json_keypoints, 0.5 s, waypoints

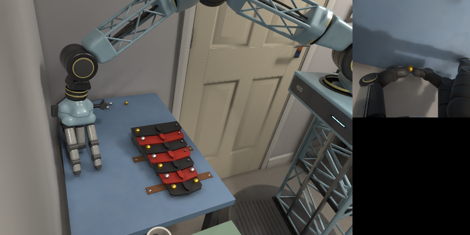R 929 18 13, 14 8 -99, -52 85 -1, 6, tips 0 -18 158, 30 119 162, 0 12 160, -30 119 162. Camera 743 665 555, -17 -83 -54, -99 13 11
{"arm": {"points": [911.6, 8.0, 131.0, 935.6, 6.3, 12.7, 921.9, 28.9, 12.5], "thumb": [0.0, -17.8, 158.0], "index": [30.3, 119.2, 161.8], "middle": [0.0, 11.9, 159.6], "ring": [-30.3, 118.9, 161.9]}}

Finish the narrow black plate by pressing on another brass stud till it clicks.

{"arm": {"points": [880.2, 13.7, 203.1, 902.7, 17.6, 84.9, 890.2, 33.2, 84.7], "thumb": [0.0, -10.6, 154.1], "index": [30.3, 105.3, 172.1], "middle": [0.0, 1.2, 154.1], "ring": [-30.3, 104.2, 172.0]}}
